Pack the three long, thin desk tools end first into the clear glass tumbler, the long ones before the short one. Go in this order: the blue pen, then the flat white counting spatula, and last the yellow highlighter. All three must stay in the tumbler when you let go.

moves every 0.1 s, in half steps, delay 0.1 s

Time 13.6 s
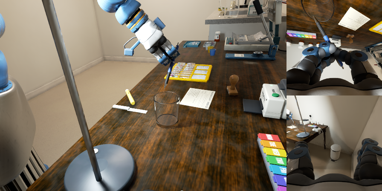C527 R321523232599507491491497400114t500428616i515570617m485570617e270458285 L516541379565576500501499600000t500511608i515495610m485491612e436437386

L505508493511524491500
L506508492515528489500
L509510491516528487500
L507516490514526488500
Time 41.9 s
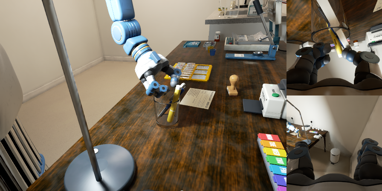C527 R321489232599507491491497400114t500428616i515570617m485570617e270425285 L513561370552568448577489562026t500528608i515481610m485477610e466449403

hold
hold
L494482505
L488462514
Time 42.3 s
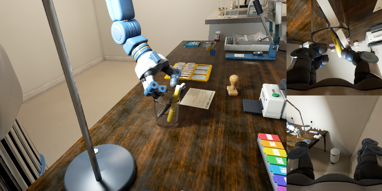C527 R321489232599507491491497400114t500428616i515570617m485570617e270425285 L512561370552568448577489562027t500526608i515477609m485476610e466448403

L479444522
L472436529t500502500i500497500m500497500
L465432536t500508500i500492500m500492500
L461432538t500513502i500486502m500487502
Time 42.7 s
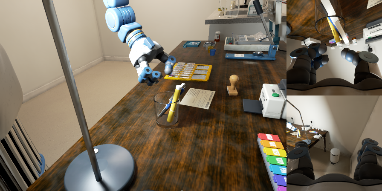C527 R321489232599507491491497400114t500428616i515570617m485570617e270425285 L507548375552568448577489562029t500526608i515475609m485475610e459434404

L460436540t500515504i500485504m500485504
L462442540
L471454531
L481466521
